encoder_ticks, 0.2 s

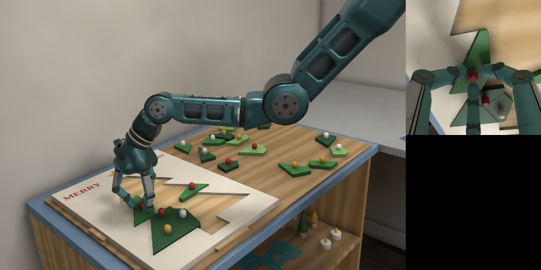R joints -41 33 61 11 -55 164, 482 377 48, 0 1 -100, -58 -82 0, 26, tips 0 -21 152, 19 11 152, -19 11 152. Torso joints 727. Base. Camera -279 785 566, 72 -58 -39, -64 -76 -6
1578,2428,2738,2171,1421,3909,26,0,-21,152,19,11,152,-19,11,152,727,0,0,2048

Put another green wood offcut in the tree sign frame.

1595,2417,2804,2169,1366,3914,25,0,-21,152,19,11,152,-18,10,152,727,0,0,2048
